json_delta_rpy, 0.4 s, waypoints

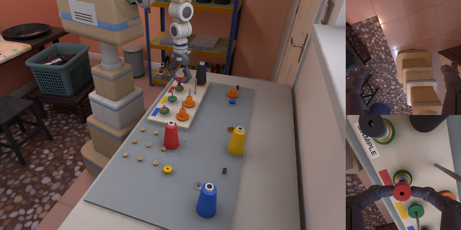R -72 -531 938, 0 1 -100, -15 -99 -1, 20, tips 0 -20 130, 0 16 130. L 454 134 1057, 0 0 -100, 0 -100 0, 126, tips 0 75 146, 0 -74 147. Base. Camera -893 -1055 1480, 66 45 -60, 56 -83 0

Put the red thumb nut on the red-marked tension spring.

{"right": {"position": {"x": 0.3, "y": -0.5, "z": -0.2}, "rotation": {"roll": 0.1, "pitch": 0.1, "yaw": 23.9}, "grip": 0.26, "thumb": {"thumb_x": 0.0, "thumb_y": -7.0, "thumb_z": 0.3}, "index": {"index_x": 0.0, "index_y": 8.1, "index_z": 0.3}}, "left": {"position": {"x": -0.3, "y": 0.2, "z": 0.2}, "rotation": {"roll": 0.0, "pitch": -0.1, "yaw": 0.0}}, "base": {"forward": 0.0, "left": -0.3, "turn_left": 0.0}}
